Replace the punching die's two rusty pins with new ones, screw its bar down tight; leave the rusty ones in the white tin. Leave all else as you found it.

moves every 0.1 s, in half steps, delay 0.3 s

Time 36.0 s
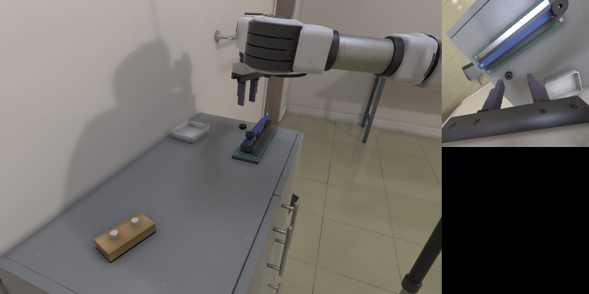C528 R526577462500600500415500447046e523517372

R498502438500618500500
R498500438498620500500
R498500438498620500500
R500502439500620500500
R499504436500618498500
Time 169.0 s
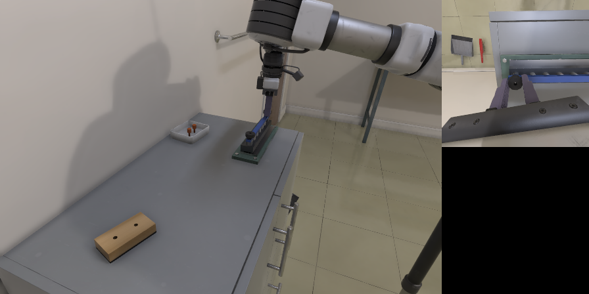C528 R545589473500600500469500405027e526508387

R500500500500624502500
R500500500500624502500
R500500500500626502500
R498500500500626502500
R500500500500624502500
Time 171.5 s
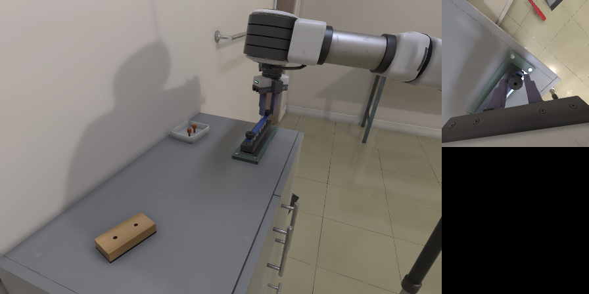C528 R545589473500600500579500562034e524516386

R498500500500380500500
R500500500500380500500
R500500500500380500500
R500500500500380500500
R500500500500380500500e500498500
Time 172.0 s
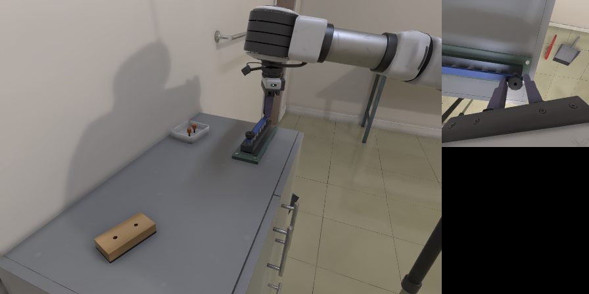C528 R545589473500600500493500600034e525515386

R500500500500378500500
R500500500502378500500
R500500500502380500500
R500500500500380500500
R500500500500380500500
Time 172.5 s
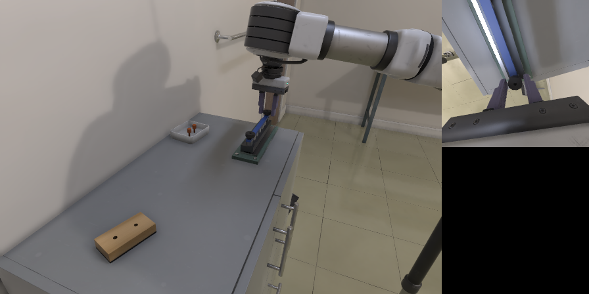C528 R545590473500600500408501540034e525513386

R500500500500380500500
R500500500500380500500e502494502
R500500500500380500500
R502500500500380500500
R502500500500380500500
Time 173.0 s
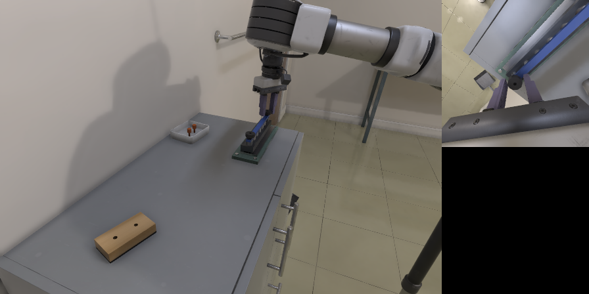C528 R545589473500600500429500430034e525510387

R500500500500380500500
R498500500500380500500
R500498500500388500466e502490500
R500500500500428500500
R500500500500470500500
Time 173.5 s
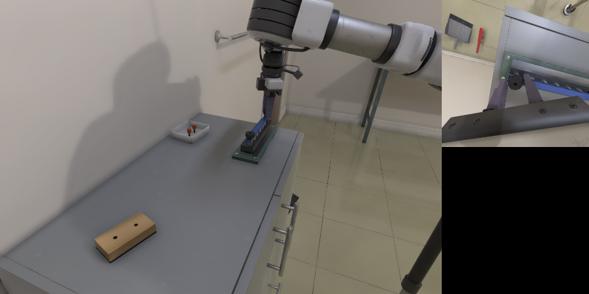C528 R545590473500600500529500404034e526506388

hold
R500500500500508500500
R500500500500548500500
R500500500500592500500
R500500500500614500500
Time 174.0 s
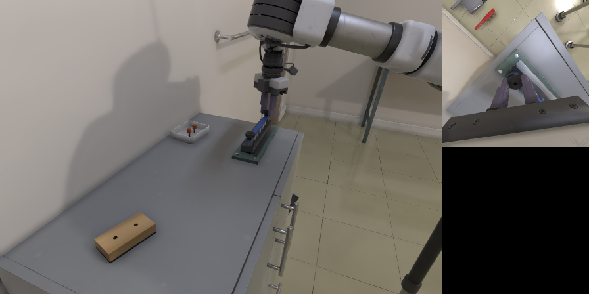C528 R545589473500600500557500417025e526506388

R500500500500618500500
R500500500500618500500
R500500500500618500500
R500500500500618500500
R500500500500618500500
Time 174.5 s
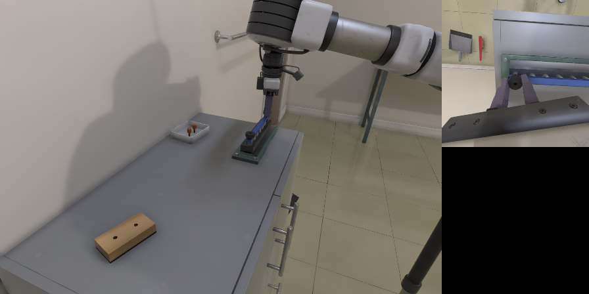C528 R545589473500600500466500406025e525509387

R500500500500618500500
R500500500500618500500
R500500500500618500500
R500500500500618500500
R500500500500620500500
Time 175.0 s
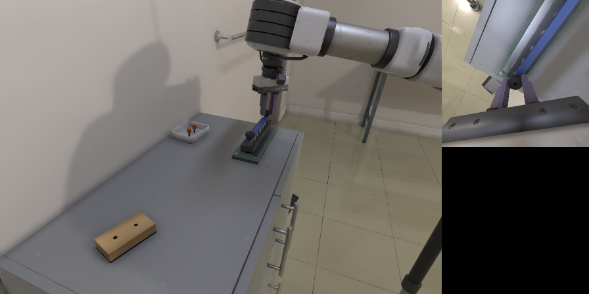C528 R545590473500600500401500484025e525512387

R498500500500620500500
R498500500500618500500
R498500500500616500500
R498500500500604500500
R498500500500590500500
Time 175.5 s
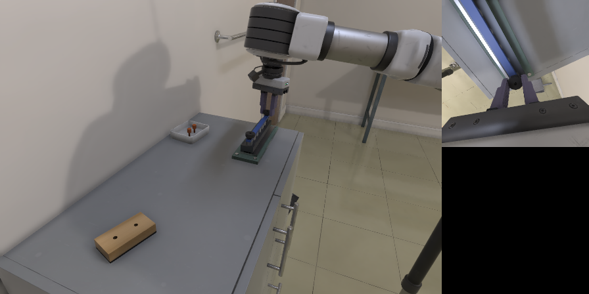C528 R546590473500600500438500579025e525514386

R498500500500584500500
R498500500500584500500
R498500500500584500500
R498500500500584500500
R498500500500586500500
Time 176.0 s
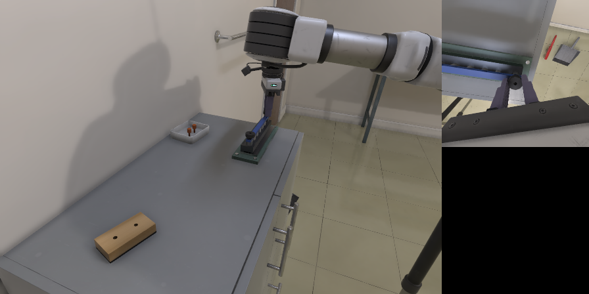C528 R546590473501600500517500599025e524515386

R498500500500586500500
R498500500500588500500
R500500500500588502500
R500500498500586502500
R500500498500580500500
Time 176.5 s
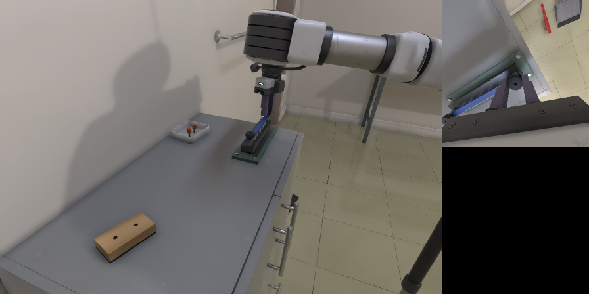C528 R545590473501600500574500567028e524516386

R500500500500552500500
hold
hold
R500500500500504500500
R498500500500504500521
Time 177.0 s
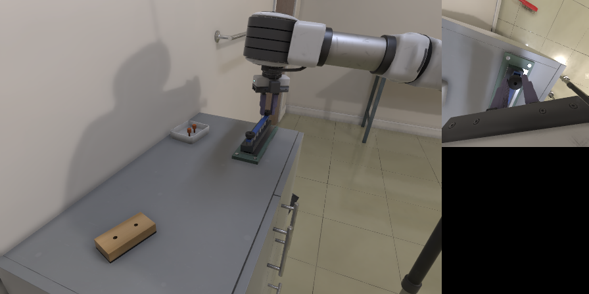C528 R545590473500600500599500514026e524517386

hold
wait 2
R500500500
hold
R502498500500500500519
R502482500
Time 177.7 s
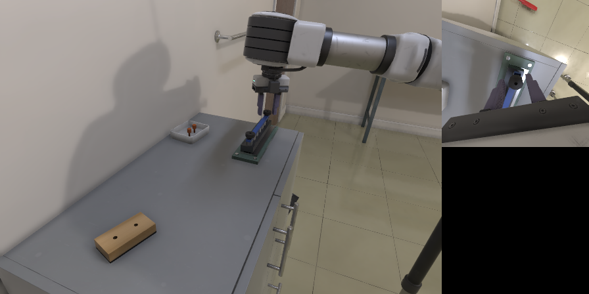C528 R545590473500600500599500513047e524517386

R500462500
R500434500
R500414500
R500402500
R500404500
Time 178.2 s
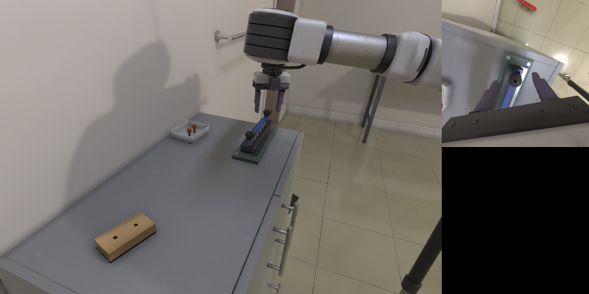C528 R545586473500600500599500512066e524515386

R500424500
R500448500
R500474500
hold
hold
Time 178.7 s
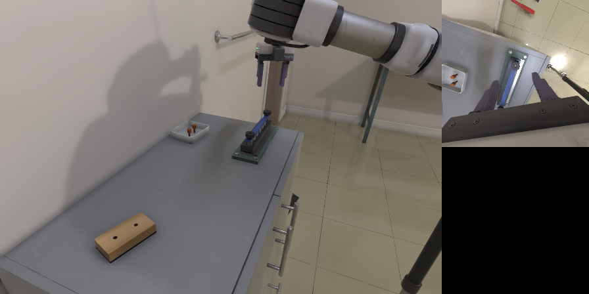C528 R545563473500600500599500513066e526504384

hold
hold
hold
hold
hold
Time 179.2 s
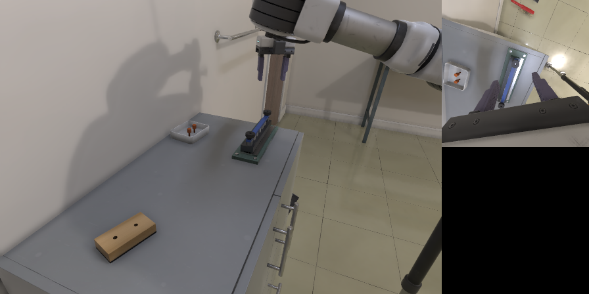C528 R545560473500600500599500513066e527502384

hold
hold
hold
hold
hold
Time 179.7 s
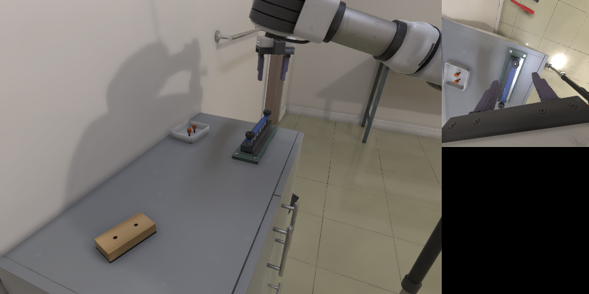C528 R545560473500600500599500513066e527502384

done
